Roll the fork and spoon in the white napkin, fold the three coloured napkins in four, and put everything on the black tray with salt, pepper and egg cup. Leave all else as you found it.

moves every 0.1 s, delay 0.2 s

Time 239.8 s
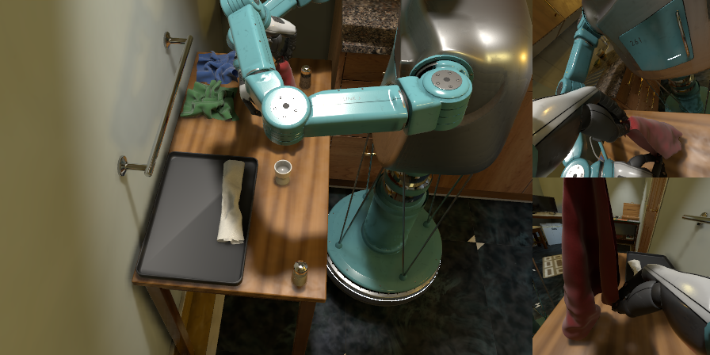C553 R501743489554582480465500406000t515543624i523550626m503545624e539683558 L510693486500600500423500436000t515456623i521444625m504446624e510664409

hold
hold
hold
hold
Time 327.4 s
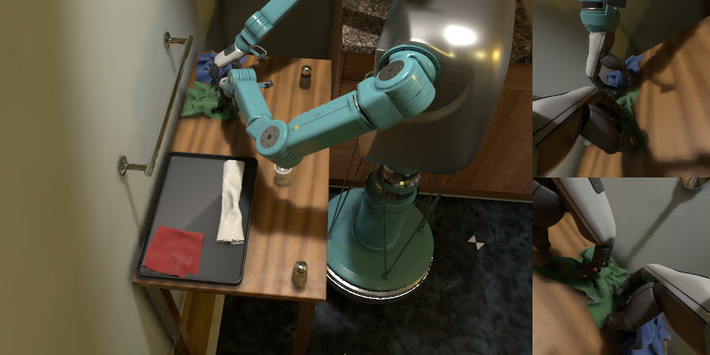C553 R468764545497600500401497489037t515521625i521573626m504573626e550681577 L474764517498600503549503413036t515479624i521428625m504428625e509707427

hold
R500501500500499500500 L500501500
R500503500t500501500i500499500m500499500 L500503500t500499500
R501506500500498500500 L501507500
R501508500500497500500t500502500i500499500 L501509500
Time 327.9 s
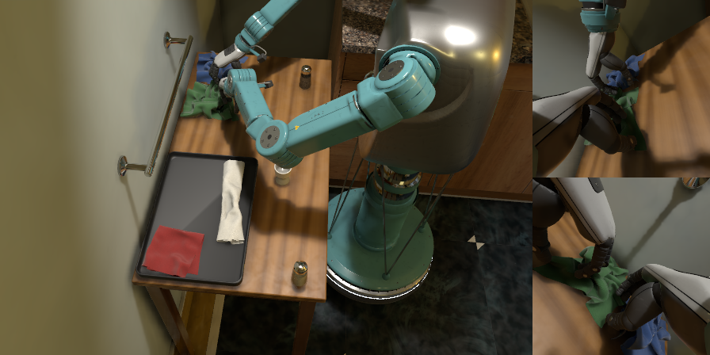C553 R468765545497600500401497488037t515521625i521573626m504573626e550681577 L473764517498600503550503413036t515479624i521428625m504428625e509707427

R501509501500496501500t500501500 L501510500501501501500t500496500i500503500m500501500
R501509501500496501500 L501510500t500499500i500501500
R501508501 L501508499
R500505499500498500500 L501505500
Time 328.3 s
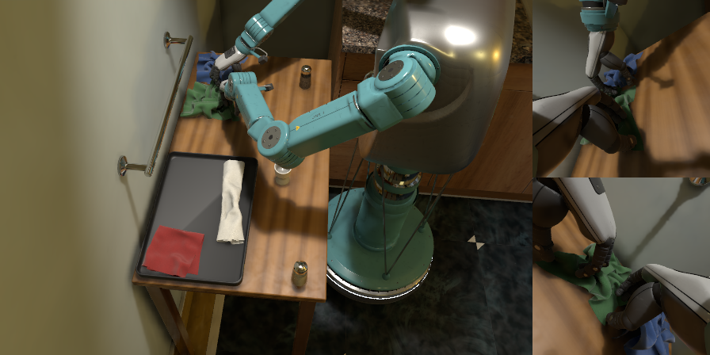C553 R468767545496600499401496484035t515522625i521572626m504572625e550683576 L474767518498600504549504413035t515478624i521428625m504428625e510708427

Lt500501500
R500500500
hold
hold
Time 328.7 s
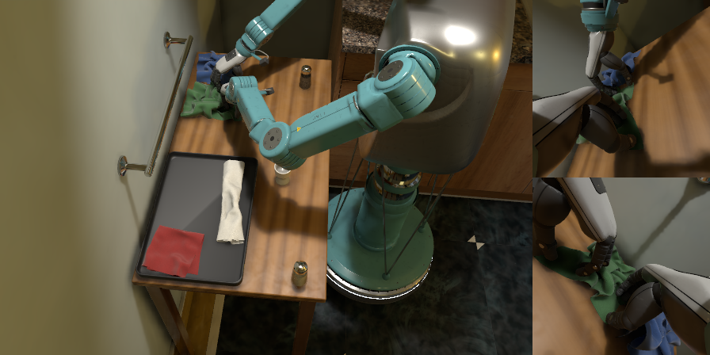C553 R469770545496600500402496481035t515522625i521572626m504572625e550684575 L474770517498600504549504413034t515477624i521429625m504428625e511709427

R500501500 L500501500
R500504500 L500504500
R500507500 L500507500
R500507500 L500507500
R500507501 L500506500
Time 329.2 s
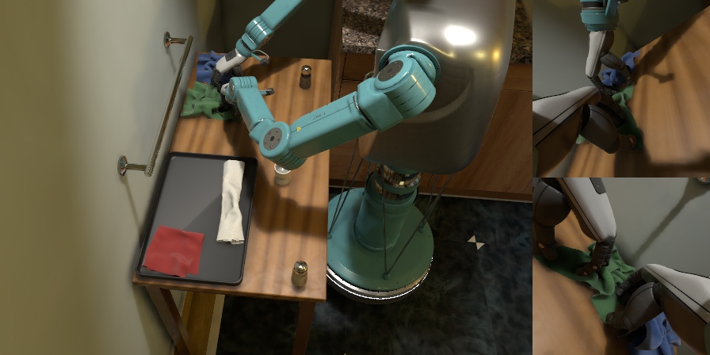C553 R469770545496600500402496481035t515522625i521572626m504572625e550684575 L474771517498600504549504413034t515478624i521429625m504428625e511709428

R500506501
R500506501500500499500 L500505500
R500505501 L500504499
Rt500501500i500499500 Lt501498500i500502500m500502500
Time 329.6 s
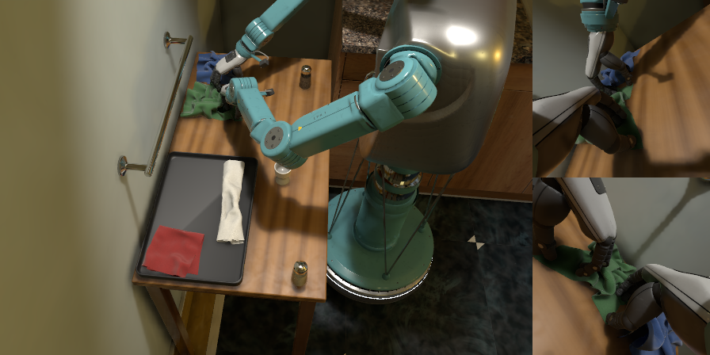C553 R468771545496600499402496481035t515522625i521572626m504572625e550685574 L474771518498600504549504413035t515478624i521429625m504428625e511709428

R500504500t500505499i500497499m500498499 Lt501495500i500503500m500501500
Rt501509498i500494499m500497499 L499503500t501490498i500506498m500503499
Rt501510498m500497499 Lt501487497i500508498m500504499
Rt501509498i500495499m500497499 L500503501500500500500
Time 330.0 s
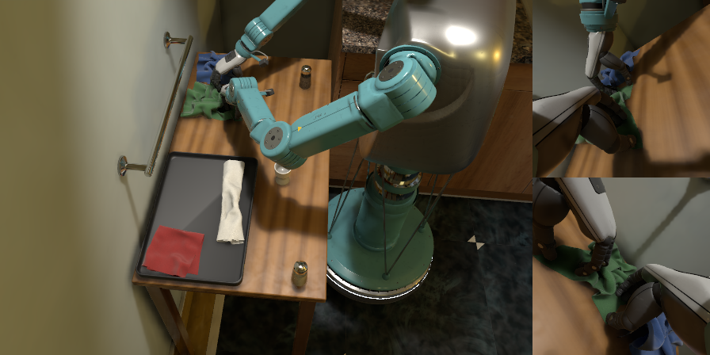C553 R469771545497600499402497482034t515522625i521571625m504571625e549685574 L474771517498600504549504413032t515477624i521430625m504430625e511709428

R500502500t501510498i500494499m500496500 L500502501t500494499i500504500m500503500
R500502500t500507499m500497500 L500502501
R500503500t500503500i500497500 Lt500501501
Rt499499501m500498500 L500503500t500502501i500499500
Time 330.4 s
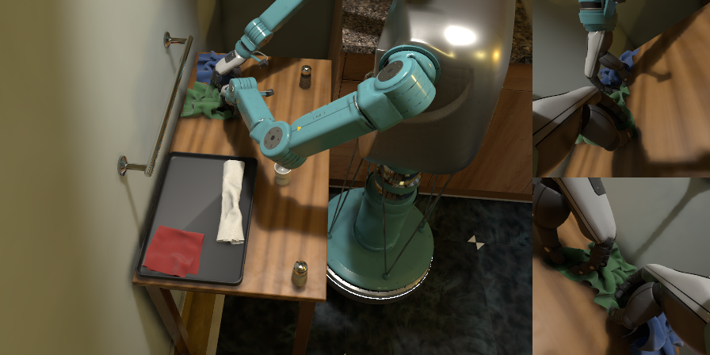C553 R468772545497600499402497481018t516533622i521564624m504567624e549685574 L474772518498600503549504413015t516465621i521438624m504433624e511709429

Rt499497502i500501501m500499501 Lt500503502i500499501
R501504500t499496501 Lt500504502i500498501
Lt500505502m500500501
Rt500497501m500499501
Rt500496501i500502501m500500501 Lt500505501i500499500
Rt500495502i500503501m500501501 L499504499t500506501
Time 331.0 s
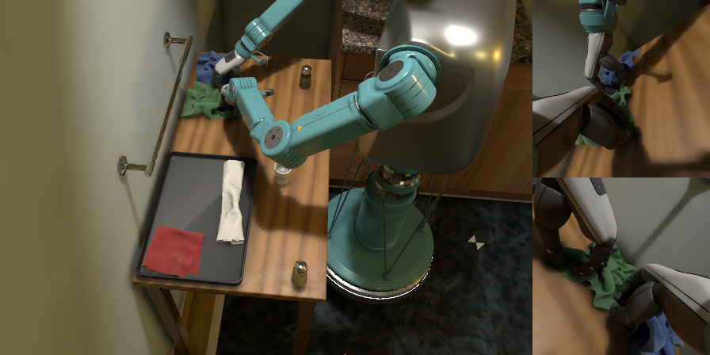C553 R468771545496600499402496481014t516534623i521562625m504564625e549685573 L474772518498600504549504413015t515466623i521437625m504434625e511709429

R500505500t499494502i500504501 Lt500506502i500498501
R500504500t500497501i500502500 Lt500504502i500500501m500502500
Rt499496501i500501501m500500501 L500504499t500501501i500501500m500501500
L500505499t500496499i500505498m500503499
Rt500495501 Lt500495499i500505498m500503499
Rt500497501i500499500 L499504500i500504499m500503499
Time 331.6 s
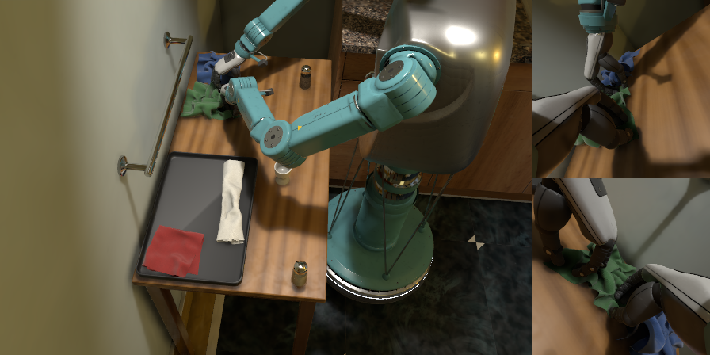C553 R468771545496600499402496482016t515532624i521563625m504564625e549685573 L474771518498600504549504413015t515466623i521436625m504435625e511709429

R500504501t500503500i500497499m500499500 L499503500t501494498i500504499m500503499
Rt501508498i500494498m500497499 L499503500t501492498i500505499m500503499
R499504500t501516495i500489496m500494498 L499503501t502485494i500510497m500506498
R498504500t502523491i499485495m500492497 L498502502t502485494i500510496m500506498
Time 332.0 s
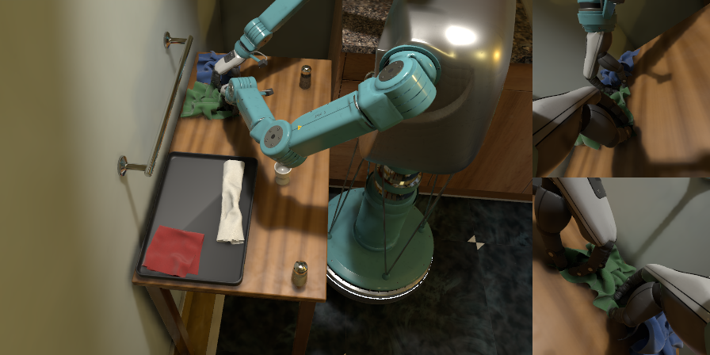C553 R467771545496600499402496482016t515531624i521562625m504563625e549685573 L474772518498600503549504413006t516461622i521441624m504439624e511709429

L499503502t502486494i499510496m500505498
R500502500t502516493 Lt501486494i499511496m500504499
Rt502517493i500489496m500497499 Lt501485494
R500503501i500488495m500496499 Lm500504499
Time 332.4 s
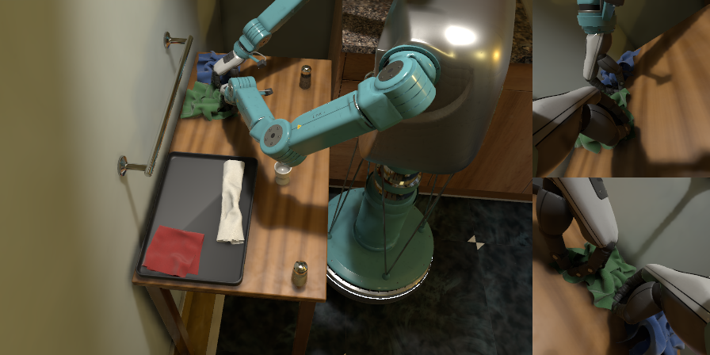C553 R467772545496600499402496481000t516541622i520555623m504556623e549685572 L473772519498600504549504413000t516457621i521444623m504443623e511709430

R500504501t502518493 L500504499i500512496
R500504500t502518492i499487495m500496499 Lt502484493i499513495
Li499513495m500504499
Ri499486495m501496498
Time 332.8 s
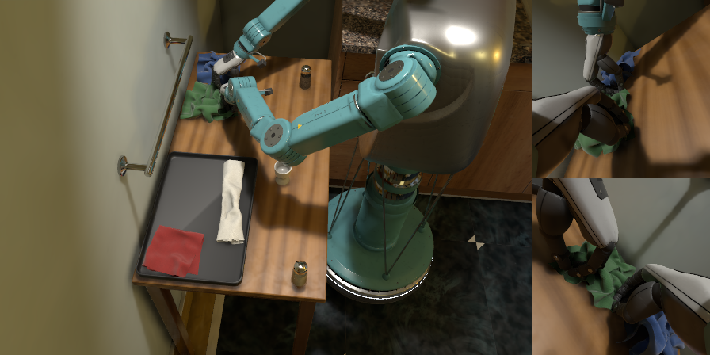C553 R467772545496600499402496482000t516542622i521556624m504555623e549685572 L473772519498600504549505413000t516456621i521443624m504445623e511709430

Rt502519492m501496498
Li500514495m501504499
Ri499486494m500495498 Lt502483493
hold
Rt502520491 L500505499m500504498
Lt501482492i499514494m500505498
hold
Lt501482492i498515494
hold
R501503500 L500504499
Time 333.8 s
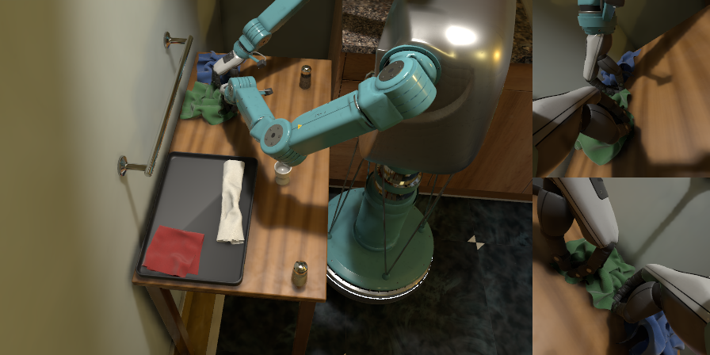C553 R467772545496600499402496481000t516541622i521555624m504554623e549685572 L473772519498600504549505413000t517456622i522444624m504447623e511709430

R501501500 L500502497
R502496499 L500497495498500499500t502481492m500504498
R503490498501500498500i499485494 L500491493498501499500
R504484497 L500484492498501499500t502481491
R505481496500500498500 L501481491498501499500i499517493m500505498
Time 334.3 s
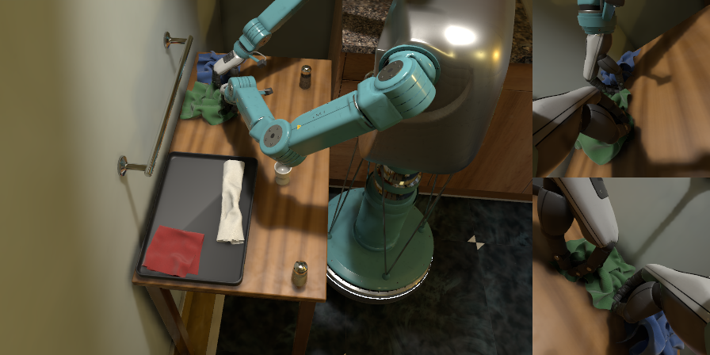C553 R467771545497600499402497481000t516541622i521555624m504554623e549685573 L473771518498600503549504413000t516456622i520444625m504447623e511709429

R506480496m500495498 L501479491498501499500
R507479496500500498500 L502478490498502499500t502481491i500517493
R510480494t502521491 L505478489499502499500
R511479493 L507478487499502499500
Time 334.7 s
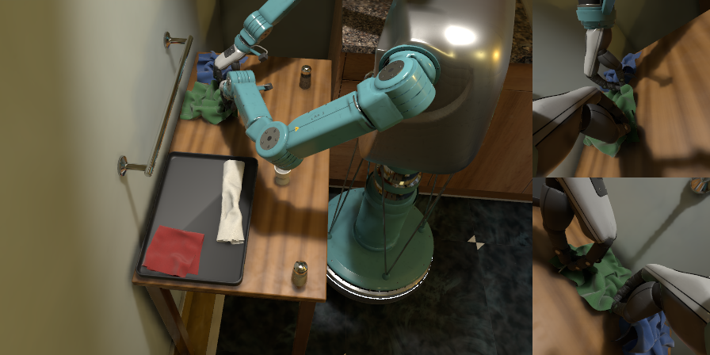C553 R469764543499600500402499482000t516541622i520555625m504554623e550680577 L473764515499600500547501412000t516456622i519443625m504447624e508706425

R513479493e504484511 L509477487500503499500
R514478493500499499500i500484493 L510476487500503500500
R514479492 L510476487500503500500t501480491
R514479491500499500500 L510476486
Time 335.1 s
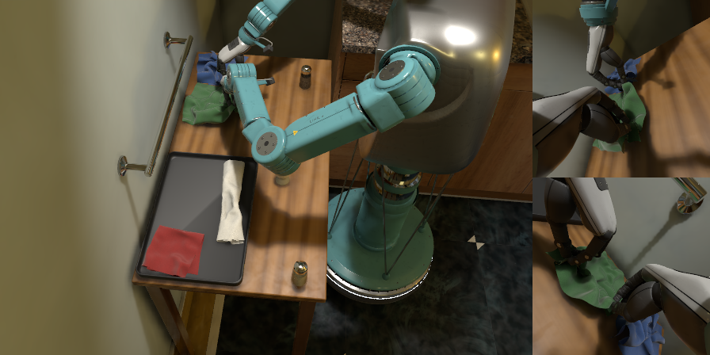C553 R474755541500600500402500482000t516541623i520556625m504554623e552674582 L476754510500600499544499410000t517456622i521443625m504448623e506703418

R515479492500499500500 L510476486499503499500
R515478492 L510477486499503499500m501505498
R515478492500499499500 L510477487500503500500i499518493
R514479492t502520491 L511476487500502500500e496488485
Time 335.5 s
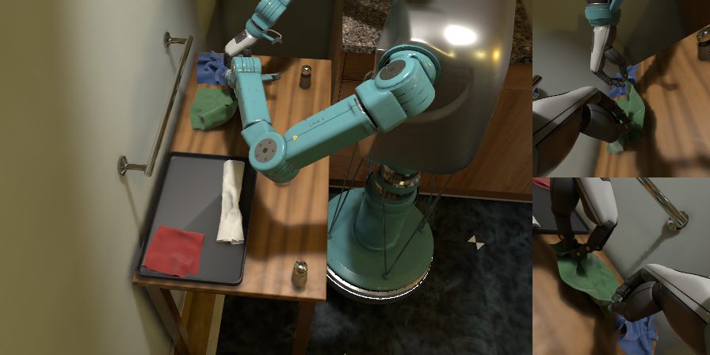C553 R480746537500600500402500480000t516542623i523555625m504553623e554668586 L481744504500600499541499409000t517456623i521443625m504448624e505700411

R515479492 L512476487500503499500
R517480493500499500500 L513477488500503499500t501479490
R518480493m500496499e506486506 L514478490500503500500m500505497
R519481493 L516478491
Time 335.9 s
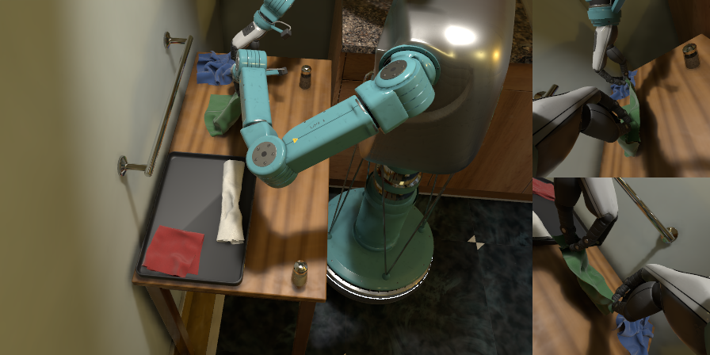C553 R486737534500600500402500479000t516543622i523555625m504552623e557664590 L485734498500600499537500407000t518456623i524444626m504448624e504695405

R519481493 L517477491499502499500
R519481493t504518492i497483493 L517478491499503499500
R519481493 L517478491500503500500
R520482492 L516478491500503500500
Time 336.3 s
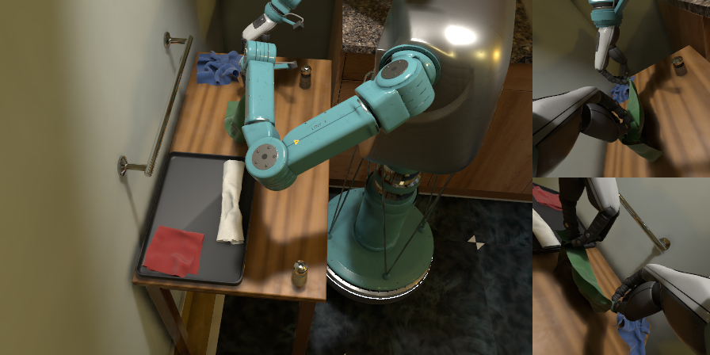C553 R494728531500600500402500479000t514545622i523555625m504550623e560659592 L492725494500600499534499406000t518455623i525444626m504449623e503691401

R519483493t505518492m501497499 L515479491
R516484494m501496498 L514481493500502499500
R512488495i496483493 L511486495
R508492497 L507491496
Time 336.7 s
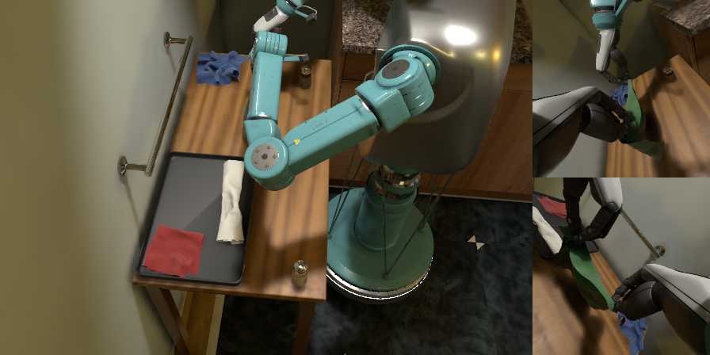C553 R502721528500600500402500479000t513546622i523555625m504551623e563655595 L499715490500600499530499405000t518455623i525444626m504449623e502688398

R504496499t505518491e501494500 L504495498500501500500
Rt506519491i500482492
hold
R500500500
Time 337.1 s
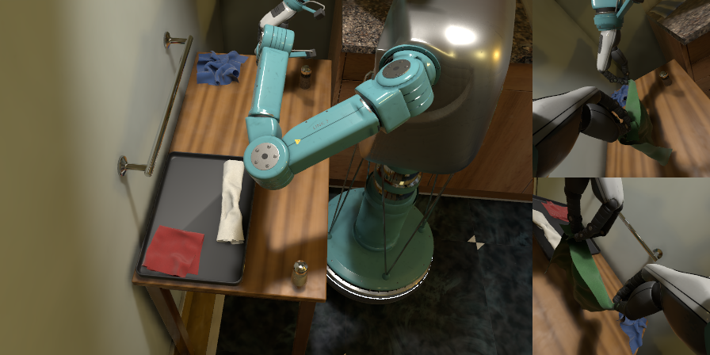C553 R506717527500600500402500479000t512546622i519555626m504551624e564652595 L502711488500600499529499404000t518455623i525444626m504449623e502686397

Rt504515493i494490495m500494497
hold
Rt504512494
Ri496491496
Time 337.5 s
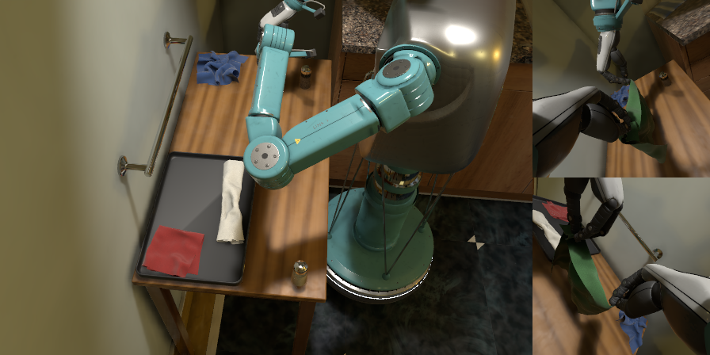C553 R506717527500600500402500479000t514552620i525546623m504553624e564652595 L502711488500600500529500404000t518455623i525444626m504449623e502685397

hold
Ri498491495
Ri499490495
hold
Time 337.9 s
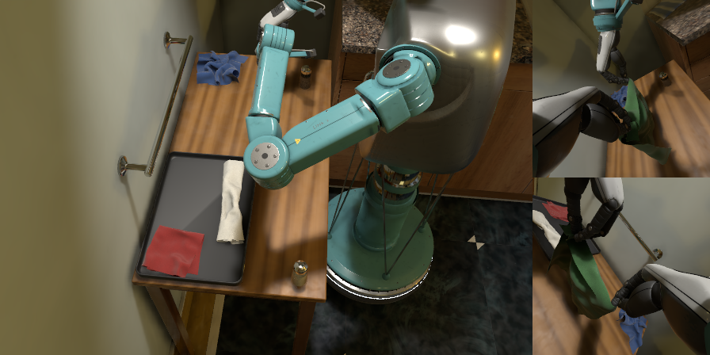C553 R506717527500600500402500479000t511554619i520547623m502556625e564652595 L502711488500600500529500404000t518455623i525444626m504449623e502685397

Ri498493496
hold
hold
hold
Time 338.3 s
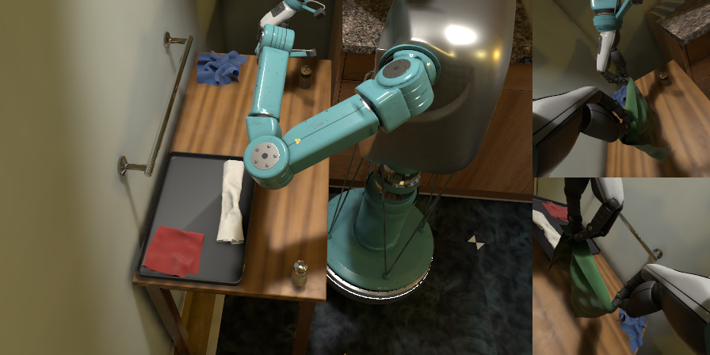C553 R506717527500600500402500478000t511554619i520544622m502557625e564652595 L502711488500600500529500404000t518455623i525444626m504449623e502686397

Rt508511495
hold
hold
hold
